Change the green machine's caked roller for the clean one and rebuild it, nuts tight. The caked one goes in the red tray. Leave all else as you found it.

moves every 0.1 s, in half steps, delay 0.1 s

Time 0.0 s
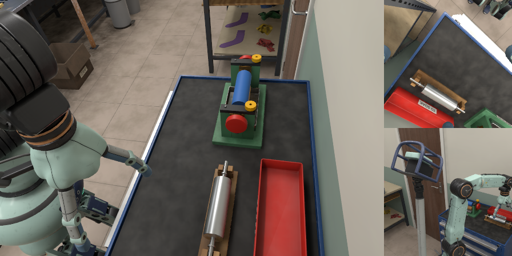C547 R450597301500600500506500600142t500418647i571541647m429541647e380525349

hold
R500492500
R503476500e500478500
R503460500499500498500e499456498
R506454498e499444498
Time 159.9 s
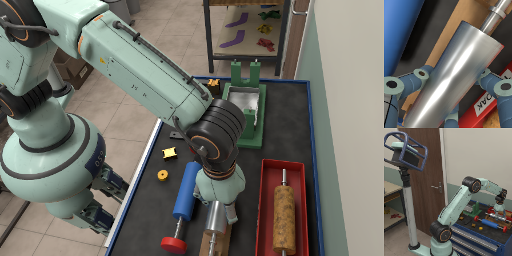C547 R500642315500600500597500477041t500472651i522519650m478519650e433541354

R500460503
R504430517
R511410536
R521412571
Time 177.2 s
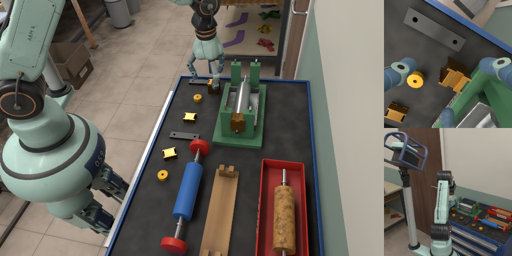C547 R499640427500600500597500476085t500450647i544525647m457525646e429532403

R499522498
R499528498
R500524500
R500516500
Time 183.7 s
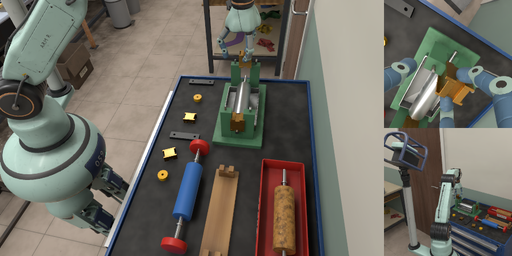C547 R525618423502600501598498478046t500450647i519509648m481509648e441543402

R498498501500500500500
hold
hold
R500508500
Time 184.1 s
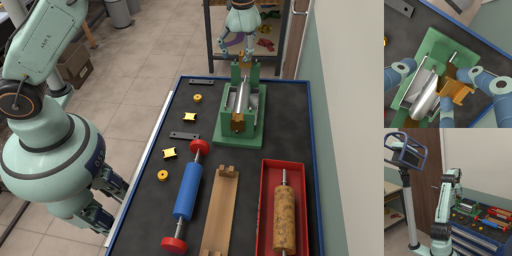C547 R525618423502600501598499478046t500450647i519509648m481509648e441543402

R500522500
R500538500
R500548500
R498548501
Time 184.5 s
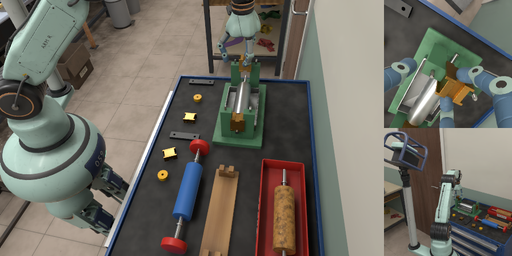C547 R525625423502600501598499478046t500450647i519509648m481509648e443545402

R500538503
R500526503
R500514500
hold
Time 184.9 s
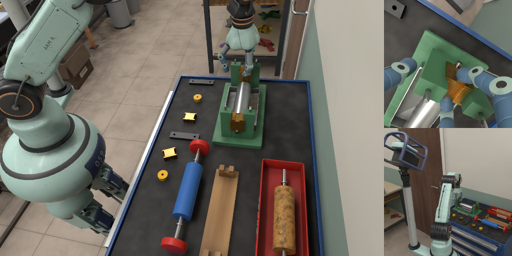C547 R525632423502600500598499478046t500450647i519509648m480509648e444546402

hold
Ri498500499m502500499
R498498501i499500500m501500500
R498496501t500499500i501500500m499500500
R500492500t500496500i502501500m498501500
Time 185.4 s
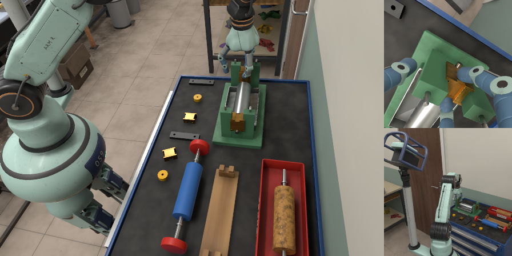C547 R525632423502600501598498478049t500450647i521510648m479510648e444546402

R501482502t500494500i504502499m497502499
R500466500t500488500i521514498m480514498
R498438494t500494500i521514499m479514499
R492418481t500499500i517511499m483511499
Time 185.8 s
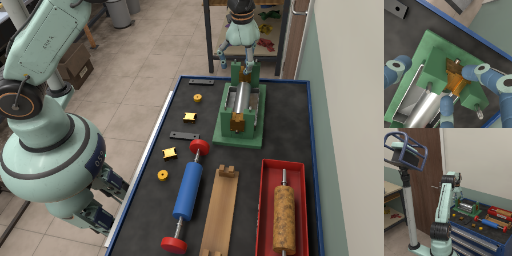C547 R525626423502600501598498478069t500441647i530516647m469516647e443545402

R471434445t500506499i507505499m493505499
R453464409t500509500
R442490387t500510500
R440506383500500503500
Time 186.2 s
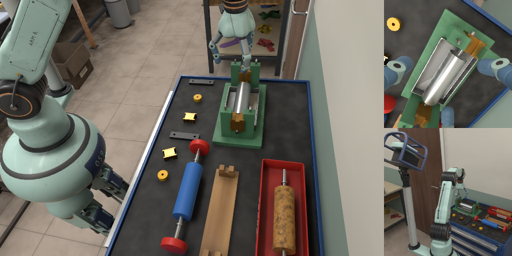C547 R516615405502600501598498478083t500448647i542524646m458524646e432532393

R441512385
R441514385
R439514382498502501500
R440512383
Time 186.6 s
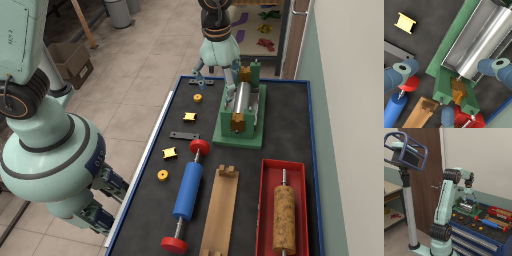C547 R504618383501600501598499478081t500452647i542524646m458524646e424526385

R440512383
R439514382497500502500
R439514382
R441516385
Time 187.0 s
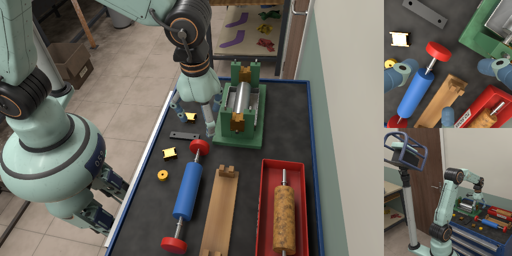C547 R489621354501600500597499478081t500452647i542524646m458524646e414521375

R442524387
R444538393
R458560420
R475576451
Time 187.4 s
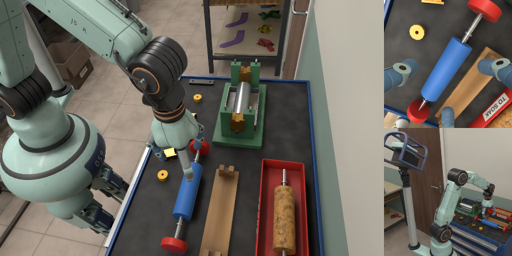C547 R478627333501600501597499477081t500452647i542524646m458524646e412521369

R491568477
R498544494498500501500
R498520501
hold
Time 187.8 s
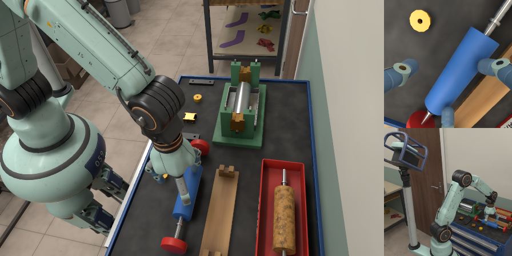C547 R476640329500600500597500478081t500452647i542524646m458524646e417525364

hold
hold
hold
hold
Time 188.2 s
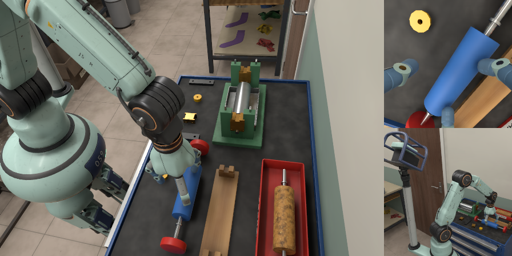C547 R476640329500600500597500478081t500452647i542524646m458524646e417525364

R512500499
R524500496
R528502495
R525502494
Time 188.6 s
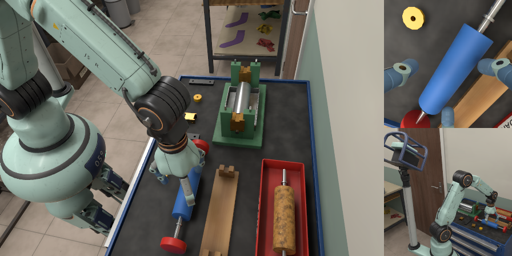C547 R480640328500600500597500478081t500452647i542524646m458524646e420527363

R513502498
hold
hold
R500508500i499499500m501500500
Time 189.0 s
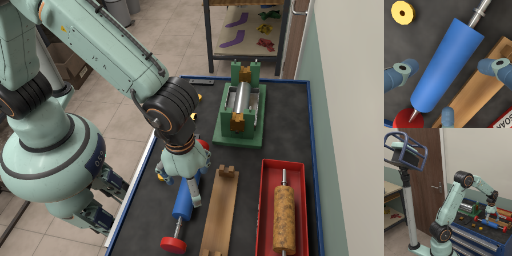C547 R482640328500600500597500477081t500452647i542524646m458524646e421528363

R500520497t500508499i490494499m510494499
R500534497t500501499i498499500m502499500
R499542498t500512498i486492498m515492498
R498536501t500497501i503502501m497502501
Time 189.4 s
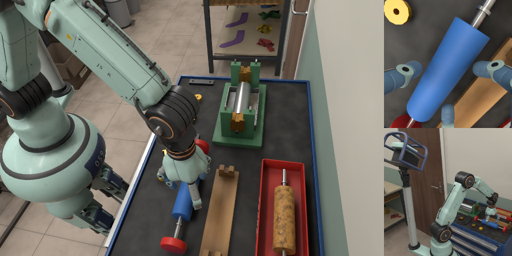C547 R482646328500600500597500478070t500456646i537521646m463521646e423529361

R500526500t500497501
R500512500i508504501m492504501
Ri504502500m496502500
hold
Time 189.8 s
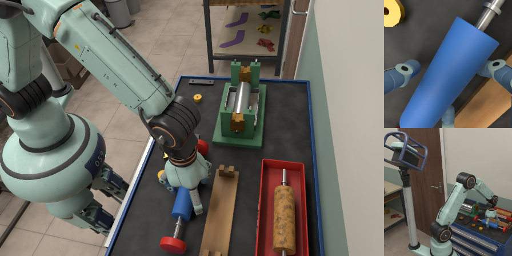C547 R482650328500600500597500478075t500454647i539523647m461523647e425531360

hold
Rt500511500i491495500m509495500
Rt500524500i485492501m515491501
Rt500524500i486492501
Rt500520499i485492500m515491500
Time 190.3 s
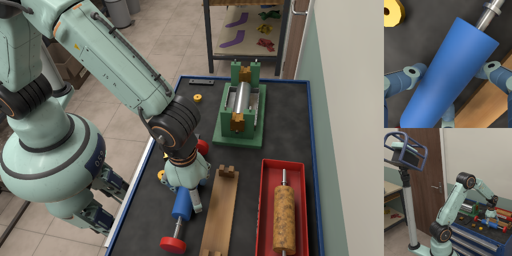C547 R482650328500600500597500478055t500467648i531519647m469519647e425531360

Rt500526495i486489499m515489499
Rt500528493i487486499m514486498
Rt500532488i489483497m511484497
Rt500537482i491483497m509483497
